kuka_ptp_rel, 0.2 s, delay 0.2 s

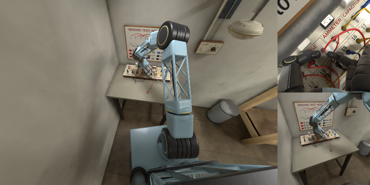R joints 5 49 21 88 -60 51 -155, 867 -3 56, 23 -43 -87, -91 -42 -3, 17, tips 0 -20 157, 30 125 157, 0 19 159, -30 124 157. Torso joints 445. Base. Camera 13 195 787, 58 -7 -81, -12 -99 0

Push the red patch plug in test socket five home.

PTP_REL {A1 0.94, A2 0.96, A3 1.41, A4 -2.74, A5 3.35, A6 3.49, A7 -3.49}
GRIP(16.0)
